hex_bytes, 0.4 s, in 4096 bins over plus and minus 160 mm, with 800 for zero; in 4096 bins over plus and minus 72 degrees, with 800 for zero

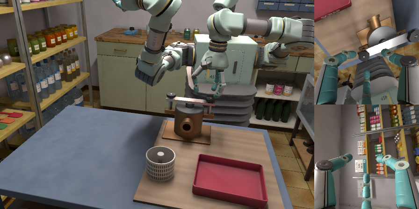R -143 31 904, -69 -14 71, -52 77 -36, 63, tips 0 -47 146, 31 18 147, -31 18 147. L 203 362 862, -4 100 1, -100 -4 8, 65, tips 0 48 147, 32 -19 147, -32 -19 147. Base. Camera 1446, 1 44 90, 100 -3 0

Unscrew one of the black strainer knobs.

82965D7D199E83A8EBB7F8008637FB7AD7D27EE8537D27EE7FC8037FF800800800BA88007607E17548647C78AB8647C8800800800
